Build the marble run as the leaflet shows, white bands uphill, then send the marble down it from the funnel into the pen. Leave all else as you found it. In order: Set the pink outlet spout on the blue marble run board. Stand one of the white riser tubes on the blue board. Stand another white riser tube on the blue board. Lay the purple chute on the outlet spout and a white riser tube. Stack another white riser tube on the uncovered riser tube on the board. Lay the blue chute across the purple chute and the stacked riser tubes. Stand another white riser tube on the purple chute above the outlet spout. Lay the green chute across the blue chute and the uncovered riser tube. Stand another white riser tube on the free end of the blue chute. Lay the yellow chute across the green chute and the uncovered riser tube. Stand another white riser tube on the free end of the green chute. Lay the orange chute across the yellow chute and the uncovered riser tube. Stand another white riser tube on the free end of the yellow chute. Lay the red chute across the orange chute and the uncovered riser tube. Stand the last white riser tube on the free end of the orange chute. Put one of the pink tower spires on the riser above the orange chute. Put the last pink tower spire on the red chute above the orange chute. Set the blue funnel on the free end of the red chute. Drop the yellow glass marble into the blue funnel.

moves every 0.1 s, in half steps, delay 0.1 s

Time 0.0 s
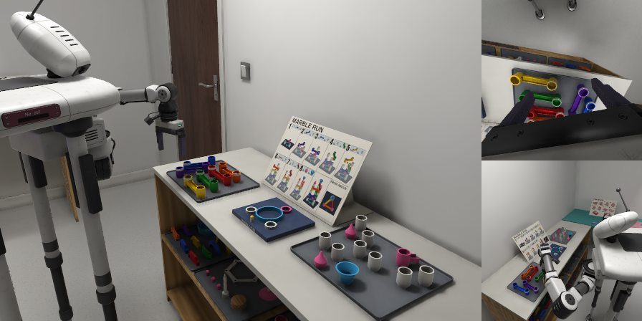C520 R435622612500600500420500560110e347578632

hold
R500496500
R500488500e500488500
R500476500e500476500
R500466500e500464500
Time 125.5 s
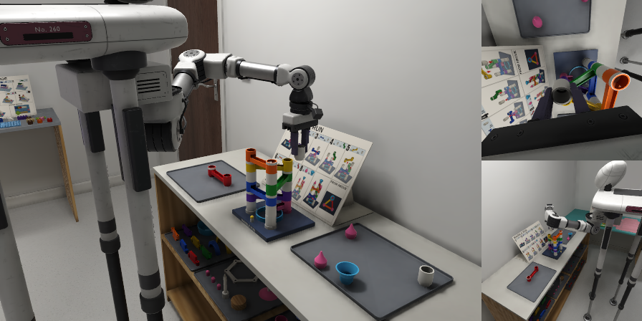C520 R547598544501600500423501437033e463536578

R474510537500502500500
R487512517
hold
hold
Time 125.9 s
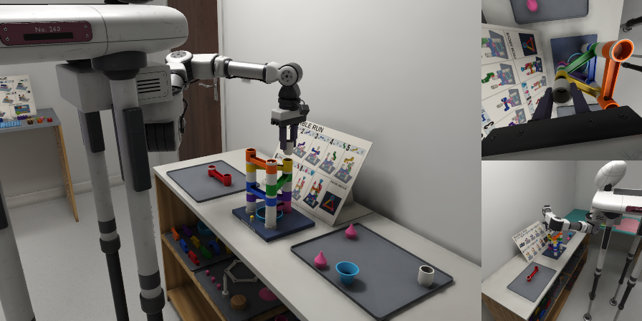C520 R541599552500600500421500438033e454537579

hold
R502514500
R500526500
R500528500
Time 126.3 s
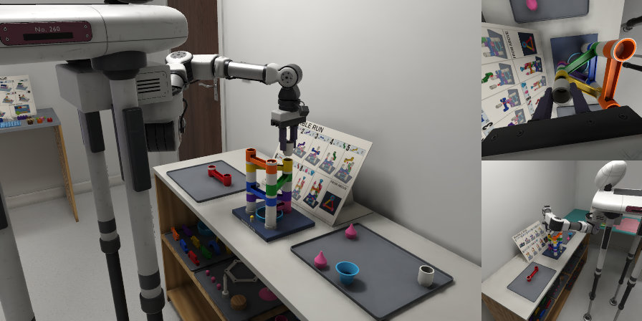C520 R541600552500600501421500438033e454537579

R500522500
R500518500
R500516500
hold
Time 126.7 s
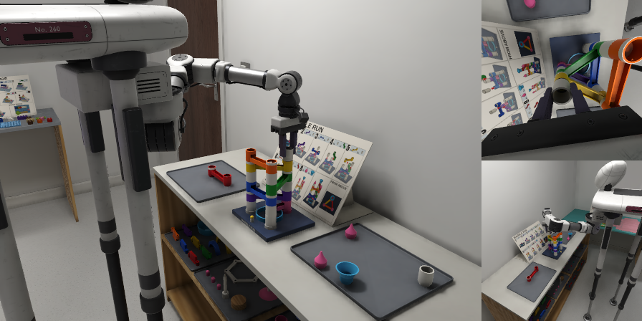C520 R541605553500600501421501438033e455540580

R500504500
hold
hold
R500500500500500500519
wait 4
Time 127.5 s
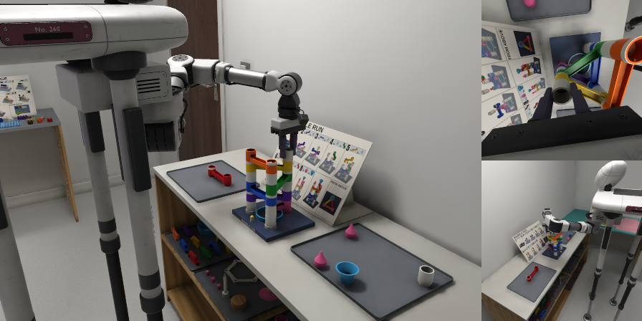C520 R541606553500600501421501438033e455540580

hold
hold
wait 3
R500478500
R498458502
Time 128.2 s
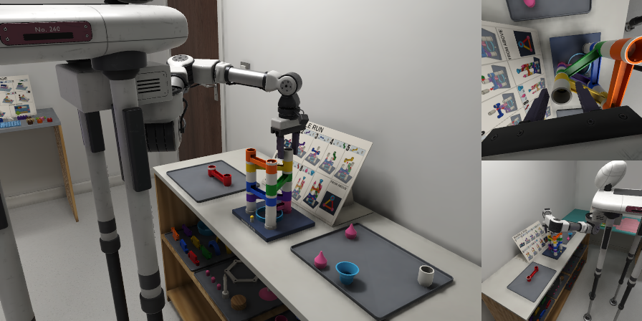C520 R541606553500600501421501438052e455540580

R489454513
R478470527
R463494548
R448514567500500502488
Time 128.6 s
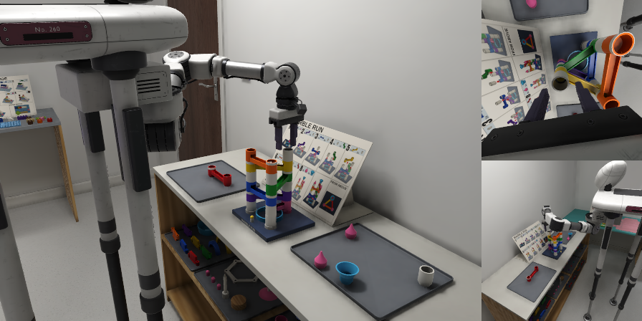C520 R539598555500600501421501438052e451537579

R439528577500502500500
R437536578500502500500
R435542578
R435544578
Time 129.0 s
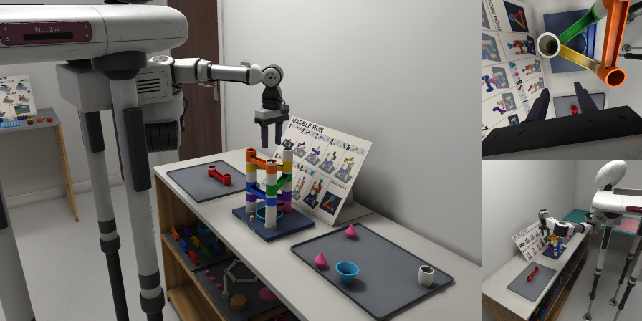C520 R527603570500600500421501439041e437541579

R437546578500502500500
R437546576
R437546576
R437544578502502500500
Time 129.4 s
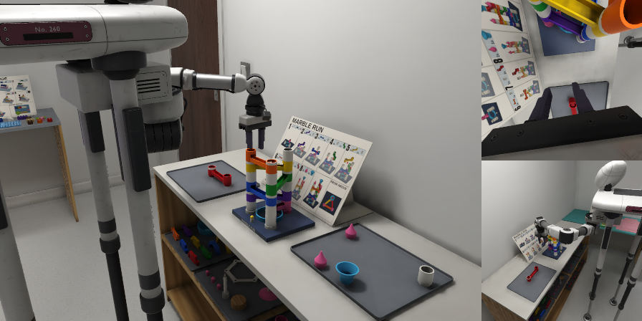C520 R514612586500600500420500440040e424548577

R437546576
R437546576
R439546577
R439548577500502502500
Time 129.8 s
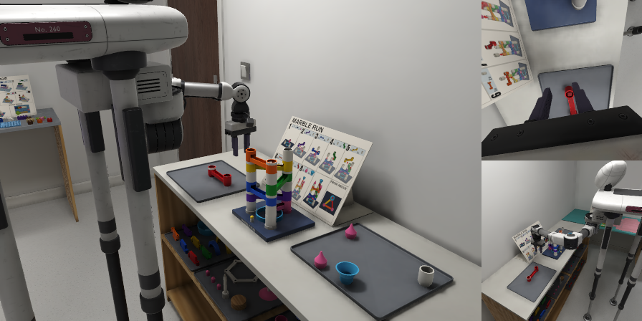C520 R501621602500600500420501440040e415554575

R439550577e476536493
R440552575
R442556571
R448558565502502500500
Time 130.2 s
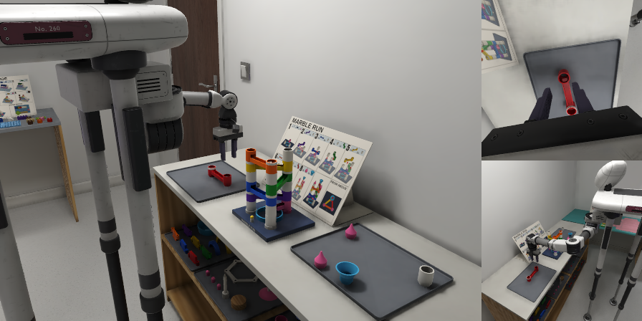C520 R489632617500600500419500441040e410561574

R461554550
R474546531
R489528513500500500500
hold
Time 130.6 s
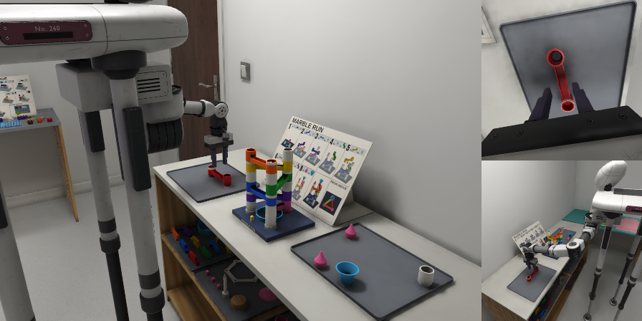C520 R480643628500600500419500442040e410567573

hold
hold
R500516500
R500534500
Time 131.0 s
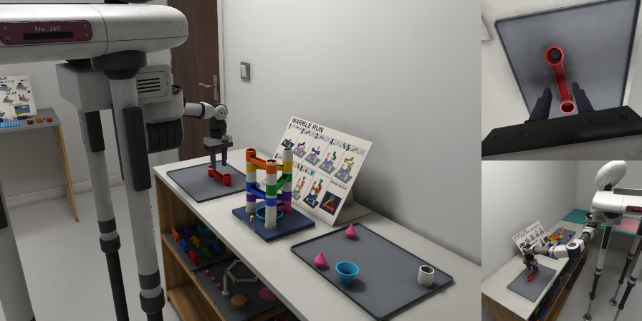C520 R479644629500600500419500442040e410568573

R502544498
R500542500
R500540500
R500536500
